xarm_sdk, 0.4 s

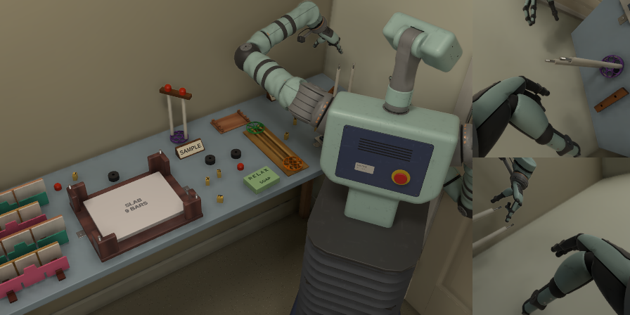R 468 35 171, 85 35 -39, 30 29 91, 81, tips 13 -10 103, 18 89 104, 3 90 105. L 570 302 231, 48 14 -86, -11 99 10, 61, tips 13 10 103, 13 -89 104, 5 -37 63. Base. Camera -1178 -24 1221, 70 28 -66, 37 -93 0
right.set_servo_cartesian([468.3, 35.2, 170.7, 113.2, 7.9, 115.8])
right.set_gripper_position(850)
right.move_thumb(12.6, -10.4, 103.3)
right.move_index(17.8, 89.0, 104.3)
right.move_middle(3.4, 89.7, 105.3)
left.set_servo_cartesian([570.2, 302.3, 231.0, 173.5, 29.6, -176.8])
left.set_gripper_position(639)
left.move_thumb(13.0, 10.2, 102.9)
left.move_index(13.5, -89.3, 103.8)
left.move_middle(5.1, -36.6, 62.7)
base.move(0.0, 0.0, 0.0)

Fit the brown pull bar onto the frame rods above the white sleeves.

right.set_servo_cartesian([473.3, 32.2, 168.2, 113.2, 7.7, 115.8])
right.move_thumb(12.6, -10.3, 103.3)
right.move_middle(3.4, 89.6, 105.3)
left.set_servo_cartesian([574.6, 299.2, 229.1, 173.3, 29.3, -177.0])
left.set_gripper_position(635)
left.move_thumb(13.1, 10.3, 102.9)
left.move_index(13.7, -89.1, 103.7)
left.move_middle(5.2, -36.6, 62.6)
